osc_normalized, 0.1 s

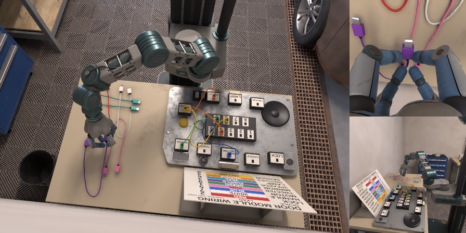R 578 -307 81, 33 8 -94, 49 84 24, 21, tips 0 -24 156, 23 0 156, 0 16 153, -15 0 153. Base. Camera 830 6 1074, -38 -3 -93, -11 99 1

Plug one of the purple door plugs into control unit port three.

[-0.032, 0.101, 0.012, 0.004, 0.001, -0.102, 0.97, 0.000, 0.010, -0.004, -0.013, 0.000, -0.004, 0.000, -0.012, -0.007, 0.012, 0.000, -0.006, 0.000, 0.000, 0.000]
